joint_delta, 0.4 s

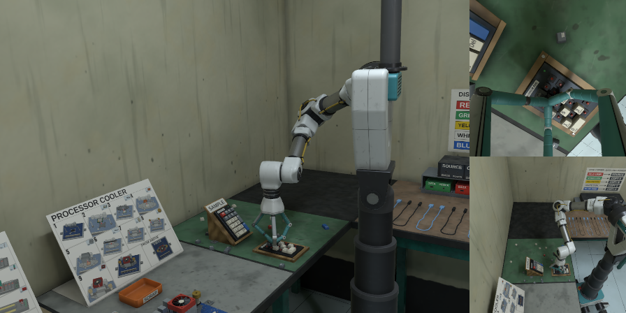R joints 66 40 -117 122 49 -67 -79, 366 -106 5, 0 0 -100, -99 10 0, 0, tips 0 -4 165, 5 3 166, -4 3 166. Torso joints 505. Base. Camera -156 1266 724, 42 -88 -24, -91 -42 -6

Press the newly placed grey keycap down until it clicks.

R506503502510507492502500t500505499i492495497m508494497 B500500500
